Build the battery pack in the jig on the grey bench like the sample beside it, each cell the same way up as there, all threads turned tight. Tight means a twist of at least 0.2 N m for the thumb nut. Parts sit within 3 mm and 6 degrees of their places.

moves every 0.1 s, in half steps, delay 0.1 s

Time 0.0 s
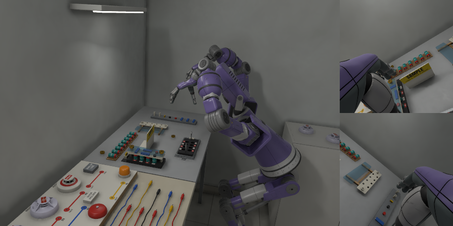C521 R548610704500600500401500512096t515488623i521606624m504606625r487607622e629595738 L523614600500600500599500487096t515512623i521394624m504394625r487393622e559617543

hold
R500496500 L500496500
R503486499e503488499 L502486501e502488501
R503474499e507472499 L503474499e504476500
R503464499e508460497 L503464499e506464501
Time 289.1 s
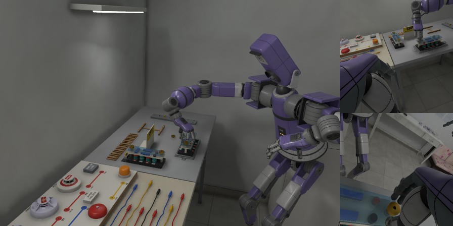C521 R530670594502600498589497454033t515523624i523571626m506571625r490540566e556611657 L622632499510591541597500476096t515512623i521394624m504394625r487393622e711605485

R498500499504398502500e493490398
R500502500504436502500
hold
R498500504502496501500
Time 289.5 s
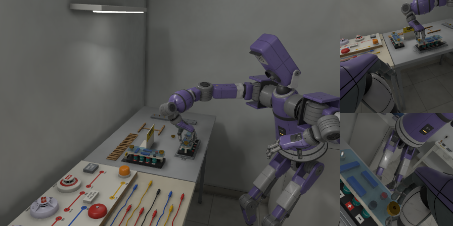C521 R530670593503600499599498510033t515523624i523571626m506571625r490540566e554610638 L622632499510591541597500476096t515512623i521394624m504394625r487393622e711605485

hold
R498500499
hold
hold
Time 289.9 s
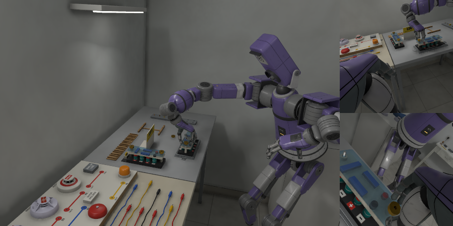C521 R530670593502600500599498511033t515523624i523571626m506571625r490540566e554610638 L622632499510591541597500476096t515512623i521394624m504394625r487393622e711605485

hold
Ri500499500
Rt500505500i500494500m500495500
R502500501500502500500
R502500501500504500500t500505500i500494500m500495500
R500500500500504500500t500504500i500494500m500495500
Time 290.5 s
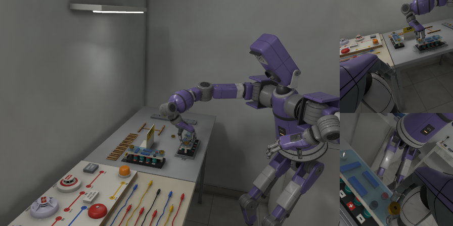C521 R530670594502600500600498510024t515527624i523565626m506567625r490540566e554610638 L622632499510591541597500476096t515512623i521394624m504394625r487393622e711605485

R500500500500504500500t500504500i500494500m500495500
R500500500499510502500t500499500i500499500m500495500
R499502502499544502500t500504499i500497499m500499499
R499502502500580500500t501509497i499495498m500498498r500500498e503500571
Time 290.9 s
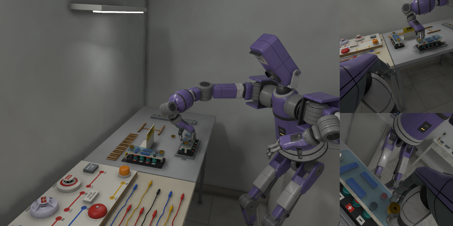C521 R530670594501600500600499502021t515528625i524563626m506563626r490540566e554610639 L622632499510591541597500476096t515512623i521394624m504394625r487393622e711605485

R499502502500602500500t501513497i499493498m500496498r500500497
R500500500500610500500t501511497m500494498e518494611
R500500500500614500500r500500497
R500500500500614500500r500500497e536486610
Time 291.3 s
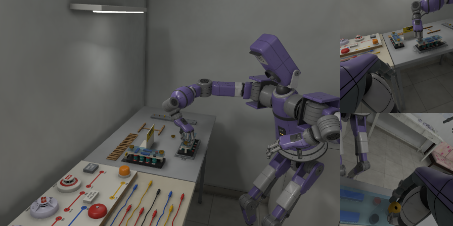C521 R530670594501600500576499435018t515530624i524562626m507564625r490540563e556610658 L622632499510591541597500476096t515512623i521394624m504394625r487393622e711605485

R497500501499612502500t502509497
R497500501497610501500r500501497e537470578
R500500500497596501500
R500500500497580501500
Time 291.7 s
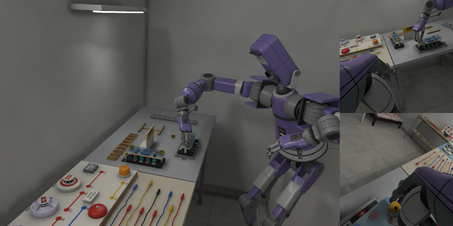C521 R530670594500600499506499400018t515530624i524562626m507564625r490541559e563606678 L622632499510591541597500477096t515512623i521394624m504394625r487393622e711605485

R500500500499570502500r500501497
R500500500500566500500e507472510
R500500500500566500500
R502500501500570500500
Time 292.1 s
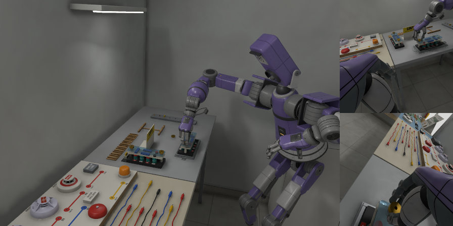C521 R531670594500600499456499410018t515530624i524562626m507564625r490542556e566600683 L622632499510591541597500476096t515512623i521394624m504394625r487393622e711605485

R500500500500574500500e492500488
R500500500499580502500
R500498500501592503500
R499498497500604500500e463500426
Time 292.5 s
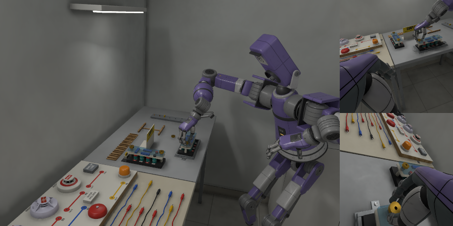C521 R531670594499600499415498447018t515530624i524562626m507564625r490542556e565600680 L622632499510591541597500476096t515512623i521394624m504394625r487393622e711605485

R499500497500610500500
R501498498500612500500e463498398
R501498498502612501500
R501498498502608501500e477508400
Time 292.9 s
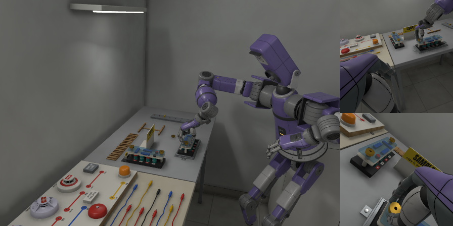C521 R531670594498600500403499523018t515530624i524561626m507564625r490542556e557600663 L622632499510591541597500476096t515512623i521394624m504394625r487393622e711605485

R503498499502572501500
R503498499
Rt502508499i499496499r500501500
Rt502506499i499497499m499496498
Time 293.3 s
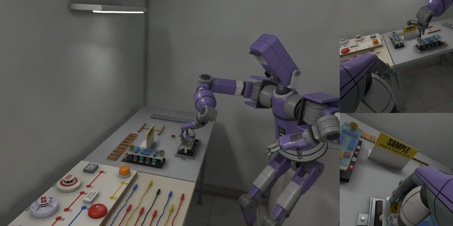C521 R531670594498600501421498561018t515530624i524561626m507564625r490542556e554602650 L622632499510591541597500476096t515512623i521394624m504394625r487393622e711605485

Rt502505499m499497498
Rt500502499i500499499m500499499
R502498501t499500500i500499500m501500500r500499500
R502498501500498500500t500499500i500501500m501501500
R502498501500492500500t500498500i500501500m500502500
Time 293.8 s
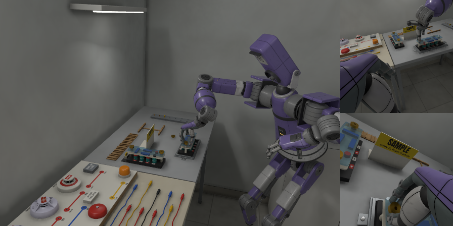C521 R531670594498600501421498561020t515529624i524563626m507565625r490543556e554602650 L622632499510591541597500476096t515512623i521394624m504394625r487393622e711605485

R499498502501458498500t500497500i500502500m500502500
R499498502499420497500t500495500i500506500m500505500r500500501e514488570
R501498503498398499500i499507500r500499505
R501500503498390499500r500498506e533494603
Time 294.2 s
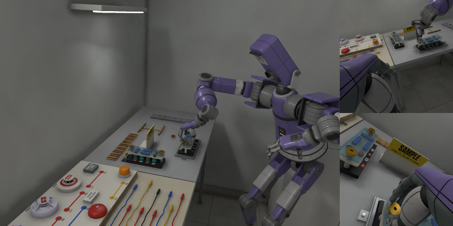C521 R531670594499600501406499534026t515526624i524566626m507568625r490542556e556600657 L622632499510591541597500476096t515512623i521394624m504394625r487393622e711605485

R499502502500388500500m499501500r500498506
R500500500498390499500r500499505
R500498500498400499500r500500504e535498568
R499500502498412499500i500499500e524484539 Le499498502
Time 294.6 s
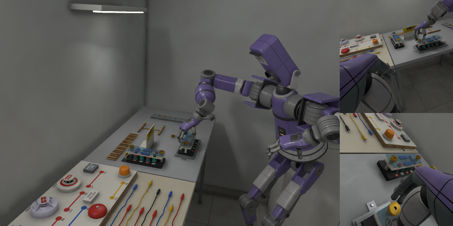C521 R531670594499600500410499456032t515523624i523571626m506571625r490540563e563600677 L622632499510591541597500476096t515512623i521394624m504394625r487393622e711605485

R497500501498422499500
R497500501498430499500
R496498500498436499500
R497500501500436500500e496528498 Le501500498
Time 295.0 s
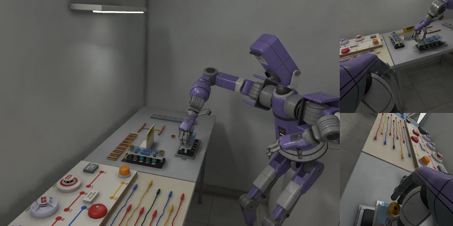C521 R531670594499600499450499413032t515523624i523570626m506571625r490540566e566598683 L622632499510591541597500476096t515512623i521394624m504394625r487393622e711605485

R498500499500432500500e495548498
R499502502498426499500
R500500500498410499500e476542461
R501500498498394499500
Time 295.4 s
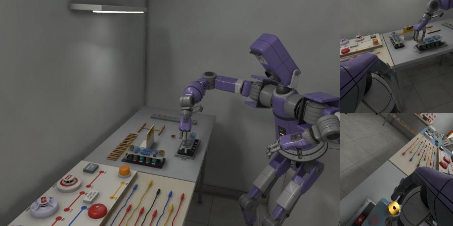C521 R530670594500600499496499400032t515523624i523570626m506571625r490540566e565605681 L622632499510591541597500477096t515512623i521394624m504394625r487393622e711605485

R501500498498390499500
R499498497500386500500e460510394
R499500497502386501500
R499500497502388501500e475496381
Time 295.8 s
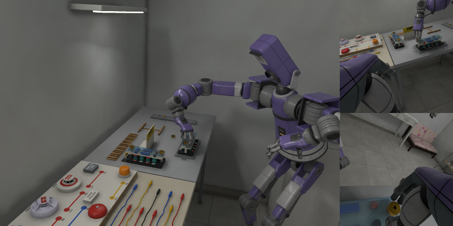C521 R530670594501600498569498427032t515523624i523570626m506571625r490540566e557611664 L622632499510591541597500476096t515512623i521394624m504394625r487393622e711605485

R501502498502388501500
R498500499502396501500e493492398
R497500501502438501500
R497498501504476502500
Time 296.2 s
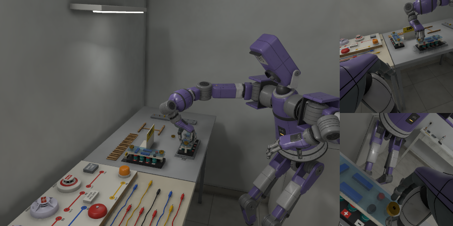C521 R530670593503600499600497497032t515523624i523570626m506571625r490540566e554611642 L622632499510591541597500476096t515512623i521394624m504394625r487393622e711605485

hold
hold
hold
Ri500498500m500499500
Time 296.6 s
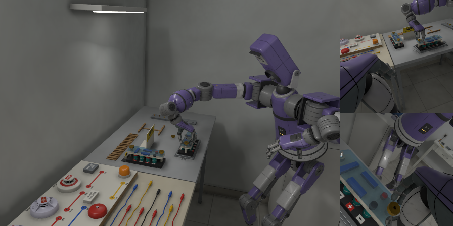C521 R530670594502600500600498507032t515523624i523570626m506571625r490540566e554610639 L622632499510591541597500476096t515512623i521394624m504394625r487393622e711605485

R499502502t500504501i500493500m500495500
R501502503500502500500
R501502503500504500500t500505500i500493500m500495500
R500500500500504500500t500506500i500493500m500495500
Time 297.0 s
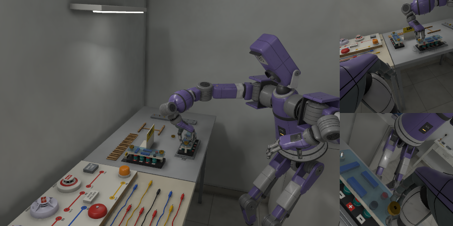C521 R530670594502600500600498507025t515526625i523565626m506567626r490540566e554610639 L622632499510591541597500476096t515512623i521394624m504394625r487393622e711605485

R498500499500504500500t500506500i500498500m500495500
R498500499499510502500i500499499m500499500
R500502500499542502500t500504498i499494498m500497498
R500502500500580500500t500507497i499491497m500495497r500500498e503500571
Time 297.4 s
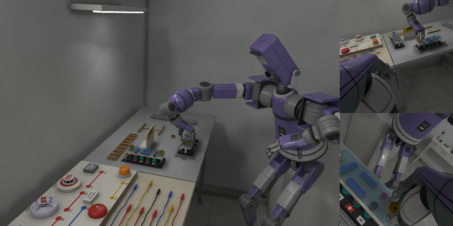C521 R530670594502600500600498502019t516530625i524563626m506565626r490540566e554610640 L622632499510591541597500476096t515512623i521394624m504394625r487393622e711605485

R499500502500602500500i499491498r500500497
R499500502500610500500t501509497e520494612
R499500502499610502500t502511497m500495498r500500497
R499500502499610502500t503512497i498493498m500494498r500500497e536486606
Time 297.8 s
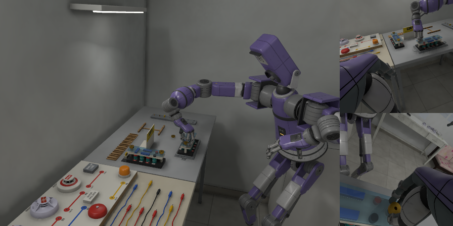C521 R530670594501600500579499439018t514530624i524561626m506564625r490540563e556610659 L622632499510591541597500476096t515512623i521394624m504394625r487393622e711605485

R501500503497610501500
R499500502497608501500r500501497e539470579
R499500502499592502500t503511497
R501500503500578500500
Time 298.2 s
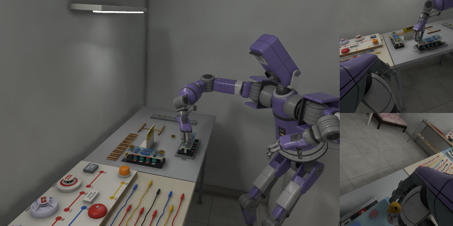C521 R530670594500600499512499401017t514530624i524561626m506564625r490540560e563606678 L622632499510591541597500477096t515512623i521394624m504394625r487393622e711605485

R502500501500568500500i498491497r500501497
R502500501499566502500e507474510
R502500501499566502500
R502500501502568501500t504511498r500501499
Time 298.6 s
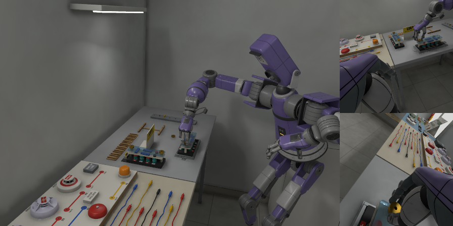C521 R531670594500600499460499408017t515530624i524561626m506564625r490542557e566601683 L622632499510591541597500476096t515512623i521394624m504394625r487393622e711605485

R500500500502576501500e491498485
R500500500501584503500
R500500500501596503500
R500500500502604501500e462500424
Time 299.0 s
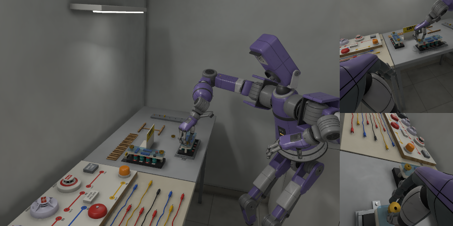C521 R531670594499600499418499442017t515530625i524561626m506564625r490543556e565600680 L622632499510591541597500476096t515512623i521394624m504394625r487393622e711605485

R500500500502610501500
R500500500504614502500e462500395
R501498498504612502500
R501498498504604502500e478510402
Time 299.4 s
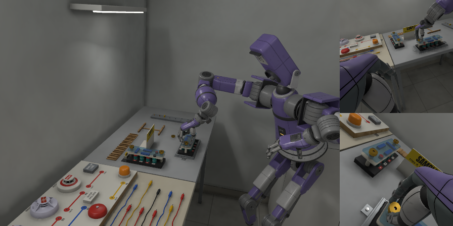C521 R531670594499600499402499518017t516530625i524561626m506563625r490543556e557601663 L622632499510591541597500476096t515512623i521394624m504394625r487393622e711605485

R503498499504572502500
hold
R503498499502506501500
hold
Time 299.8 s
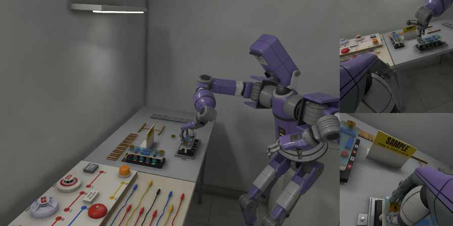C521 R531670594499600501423499564017t516530625i524561626m506564625r490543556e554602650 L622632499510591541597500476096t515512623i521394624m504394625r487393622e711605485

hold
Rt501509497i499493498m500496498
Rt500503499i500497499m500498499
R500498500500496500500t500499500i500501500m500501500
R500498500500488500500m500501500
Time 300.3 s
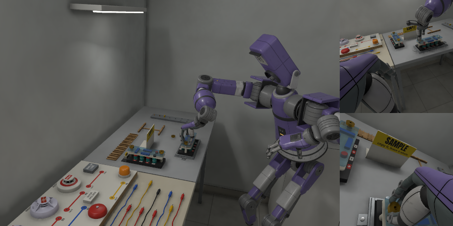C521 R531670594498600501423498564018t516530625i525562626m506564625r490543556e554602649 L622632499510591541597500476096t515512623i521394624m504394625r487393622e711605485

R500498500500454500500t500498500i499502500m500502500
R500498500501416498500t500498500i499502500m500502500e514482570
R501498503501396498500t500495500i500506500m500505500r500500501
R501500503500388500500t500494500i500507499m500505500r500499505
